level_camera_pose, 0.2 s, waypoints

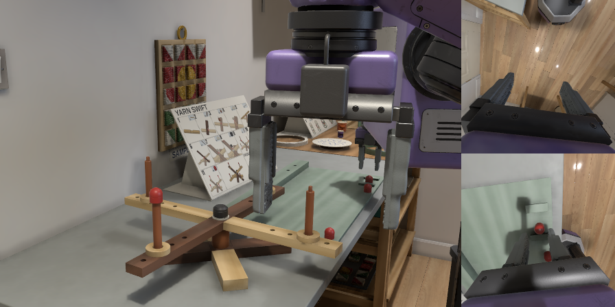R 455 421 1537, 0 100 0, 92 0 -39, 39. L 78 136 381, 0 100 0, 95 0 -32, 94. Base. Camera 490, 0 24 97, 100 0 0
R614605634500600500592500461039 L520534345500600500595500468094 B500500500

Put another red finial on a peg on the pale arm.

R615611634 L519534345
